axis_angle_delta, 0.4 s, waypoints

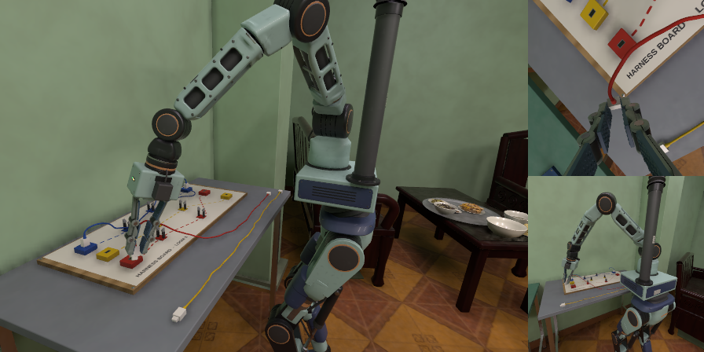R 384 471 122, 24 21 -95, -45 -84 -30, 17. Base. Camera -54 883 456, 31 -90 -29, -94 -34 4

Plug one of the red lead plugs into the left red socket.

position: 3.6 -3.0 0.6; rotation: -0.57 -0.59 0.57 28.1; gripper: 0.0
